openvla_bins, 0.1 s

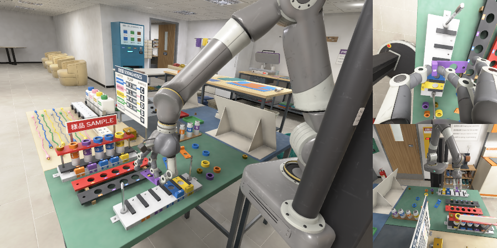R -92 182 677, -16 93 34, -72 -34 61, 9, tips 0 -18 175, 30 95 176, 0 14 178, -30 95 176. Base. Camera 1347, 8 -93 -37

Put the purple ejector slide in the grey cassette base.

127 142 124 128 132 130 0 128 128 128 128 128 128 128 128 128 128 128 128 128 128 128
